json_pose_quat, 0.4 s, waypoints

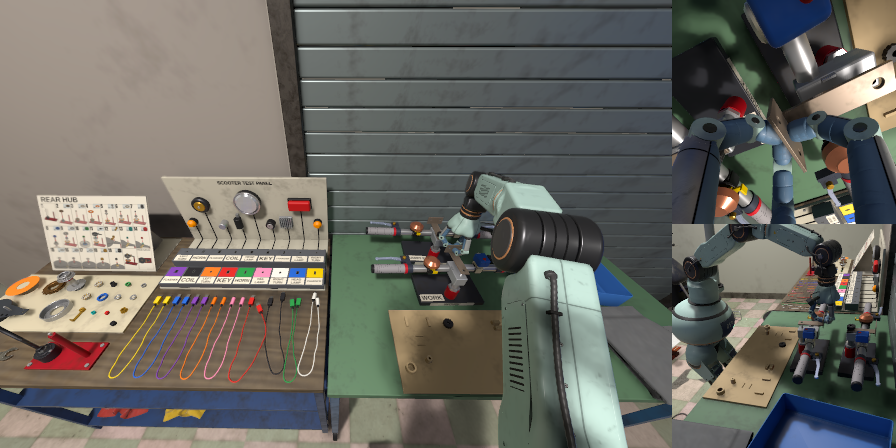R 596 -221 164, -4 4 -100, -52 85 5, 0, tips 0 -8 131, 10 6 133, -6 2 131. Base. Camera 58 208 739, 77 -2 -64, -3 -100 0
{"arm": {"position": [0.596, -0.221, 0.164], "rotation": [0.017, 0.273, -0.962, -0.023], "gripper": 0.000, "thumb": [0.000, -0.008, 0.131], "index": [0.010, 0.006, 0.133], "middle": [-0.006, 0.002, 0.131]}, "base": [0.000, 0.000, 0.000]}

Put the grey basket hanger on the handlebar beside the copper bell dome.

{"arm": {"position": [0.596, -0.222, 0.158], "rotation": [0.003, 0.265, -0.963, -0.051], "thumb": [0.000, 0.002, 0.123], "index": [-0.007, -0.005, 0.118], "middle": [0.009, -0.005, 0.118]}}
